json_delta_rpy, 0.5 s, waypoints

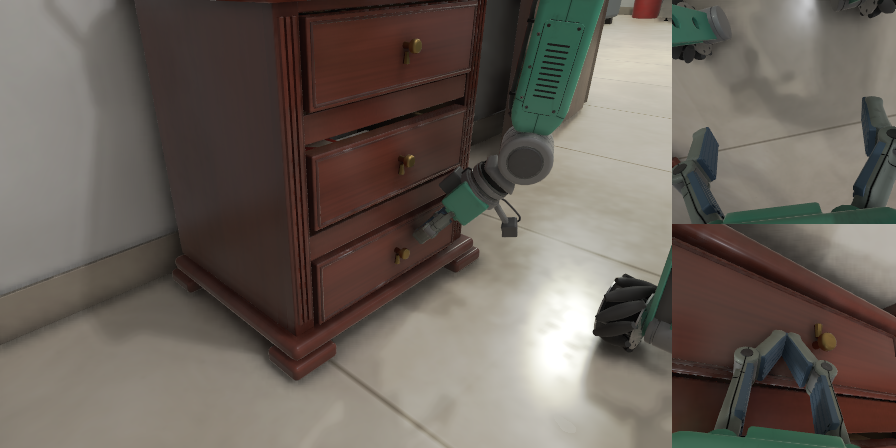R 367 -484 130, 25 -61 -75, 94 35 3, 0. L 328 -11 291, 0 0 -100, 0 100 0, 116. Camera 949 -36 530, -58 -67 -46, -75 67 -2

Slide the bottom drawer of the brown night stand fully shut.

{"right": {"position": {"x": -1.6, "y": 46.8, "z": 16.5}, "rotation": {"roll": -0.5, "pitch": 0.4, "yaw": 0.0}, "grip": 0.34}, "left": {"position": {"x": 0.0, "y": 0.3, "z": 0.0}, "rotation": {"roll": -0.1, "pitch": -0.1, "yaw": 0.0}}}
